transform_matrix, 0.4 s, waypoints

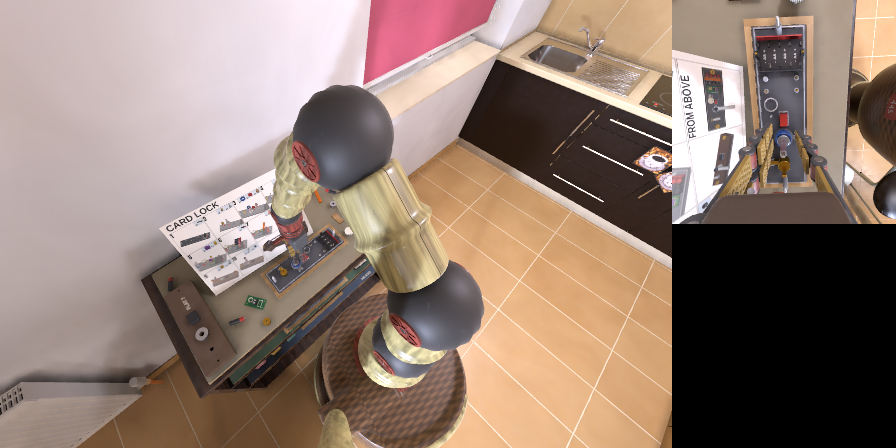R 442 83 82, 0 0 -100, -98 -22 0, 36. Base. Camera 37 161 901, 47 -27 -84, -49 -87 0
matrix: 0.221 -0.975 0.003 0.442 -0.975 -0.221 0.001 0.083 -0.001 -0.003 -1.000 0.082; gripper: 0.036
base: 0.000 0.000 0.000

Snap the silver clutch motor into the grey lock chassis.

matrix: 0.220 -0.975 -0.001 0.464 -0.975 -0.220 0.001 -0.081 -0.001 0.001 -1.000 0.100
